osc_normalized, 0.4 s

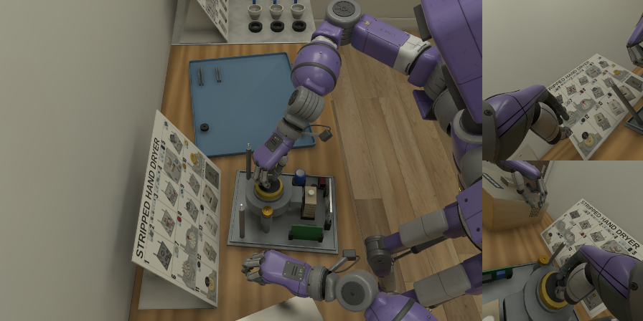R 500 -66 138, 1 3 -100, 83 56 3, 11, tips 15 35 123, 23 61 125, 6 61 125, -10 43 56. L 546 204 172, 54 -20 -82, -77 28 -58, 12, tips 15 -33 124, 23 -60 125, 6 -60 125, -10 -40 66. Base. Camera 570 589 1027, 0 -63 -78, -100 1 -1

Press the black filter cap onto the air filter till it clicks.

[0.000, 0.002, -0.006, 0.000, 0.000, 0.000, 1.00, 0.000, 0.000, 0.000, 0.000, 0.000, 0.000, 0.000, 0.000, 0.000, 0.000, 0.000, 0.000, 0.000, 0.000, 0.000, 0.000, 0.000, 0.000, 0.76, 0.000, 0.000, 0.000, 0.000, 0.000, 0.000, 0.000, 0.000, 0.000, 0.000, 0.000, 0.000, 0.000, 0.000, 0.000]
